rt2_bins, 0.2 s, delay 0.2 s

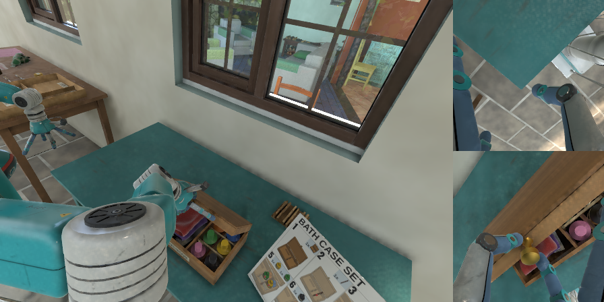R 440 -382 244, 55 0 -83, -83 1 -55, 23, tips 0 -18 123, 96 0 108, 0 18 123, -96 0 108. L 326 337 159, 0 -13 -99, 0 -99 13, 84, tips 0 15 123, 94 0 111, 0 -83 118, -96 0 108. Base. Camera 109 -699 811, 67 42 -61, 59 -80 10

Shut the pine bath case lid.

0 127 128 127 128 127 128 209 128 128 128 128 128 128 128 128 128 128 128 128 128 128 128 128 128 128 86 128 128 128 128 128 128 128 128 128 128 128 128 128 128 128
